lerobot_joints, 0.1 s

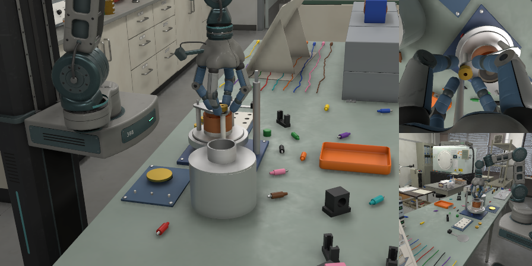R joints 60 -82 3 111 1 65 -71, 446 -24 151, 0 0 -100, -4 100 0, 38, tips 0 -28 158, 28 0 157, 0 28 158, -29 0 158. Torso joints 577. Base. Camera 904 -1099 567, -40 83 -39, 91 42 -4
{"j1.pos": 60.3, "j2.pos": -82.2, "j3.pos": 3.2, "j4.pos": 111.3, "j5.pos": 0.5, "j6.pos": 65.4, "j7.pos": -71.0, "grip.pos": 24, "thumb_x.pos": 0.0, "thumb_y.pos": -28.4, "thumb_z.pos": 157.7, "index_x.pos": 27.8, "index_y.pos": 0.0, "index_z.pos": 157.0, "middle_x.pos": 0.0, "middle_y.pos": 28.4, "middle_z.pos": 157.8, "ring_x.pos": -28.7, "ring_y.pos": 0.0, "ring_z.pos": 157.7, "t1.pos": 577.0, "forward.pos": 0.0, "left.pos": 0.0, "turn_left.pos": 0.0}

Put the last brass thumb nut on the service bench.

{"j1.pos": 58.7, "j2.pos": -80.4, "j3.pos": 2.4, "j4.pos": 112.3, "j5.pos": 0.6, "j6.pos": 65.3, "j7.pos": -42.2, "grip.pos": 24, "thumb_x.pos": 0.0, "thumb_y.pos": -28.3, "thumb_z.pos": 157.7, "index_x.pos": 27.9, "index_y.pos": 0.0, "index_z.pos": 157.0, "middle_x.pos": 0.0, "middle_y.pos": 28.3, "middle_z.pos": 157.8, "ring_x.pos": -28.6, "ring_y.pos": 0.0, "ring_z.pos": 157.8, "t1.pos": 577.0, "forward.pos": 0.2, "left.pos": 0.0, "turn_left.pos": 0.0}
